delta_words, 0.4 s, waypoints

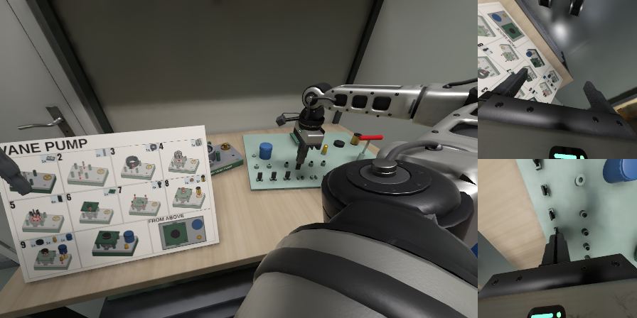R 208 338 464, 0 100 0, -3 0 100, 3. L -309 148 105, 0 100 0, -61 0 -79, 110. Base. Head -52 36. Camera 437, 0 59 81, 100 0 0

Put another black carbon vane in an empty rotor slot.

R left 149 up 41 away 37 cw 12 close 3 L away 1 B500500500 E500500
